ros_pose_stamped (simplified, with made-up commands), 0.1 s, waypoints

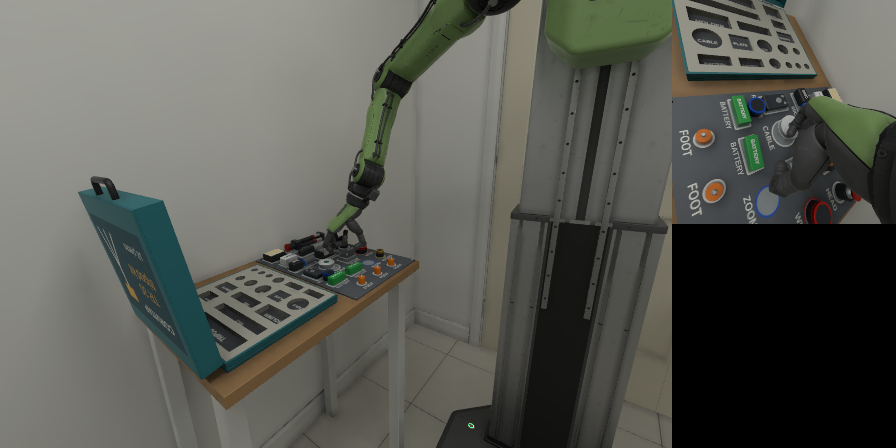R 118 -496 848, -14 14 -98, 60 -78 -19, 25, tips 16 19 107, 17 74 108, 7 44 74, -10 40 66. Base. Camera 756 -21 1159, -75 -60 -27, -61 79 -6
pose: {position: {x: 0.1176, y: -0.4963, z: 0.8482}, orientation: {x: -0.942, y: -0.321, z: 0.043, w: 0.086}}
gripper: {position: 0.0246}
thumb: {thumb_x: 0.0161, thumb_y: 0.0195, thumb_z: 0.1067}
index: {index_x: 0.0165, index_y: 0.0743, index_z: 0.1080}
middle: {middle_x: 0.0065, middle_y: 0.0438, middle_z: 0.0741}
ring: {ring_x: -0.0099, ring_y: 0.0398, ring_z: 0.0657}
base: {forward: 0.0000, left: 0.0000, turn_left: 0.000}

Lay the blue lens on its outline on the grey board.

pose: {position: {x: 0.1403, y: -0.5071, z: 0.8522}, orientation: {x: -0.845, y: -0.526, z: 0.033, w: 0.086}}
gripper: {position: 0.0237}
thumb: {thumb_x: 0.0165, thumb_y: 0.0189, thumb_z: 0.1070}
index: {index_x: 0.0165, index_y: 0.0744, index_z: 0.1079}
middle: {middle_x: 0.0065, middle_y: 0.0438, middle_z: 0.0742}
ring: {ring_x: -0.0099, ring_y: 0.0398, ring_z: 0.0658}
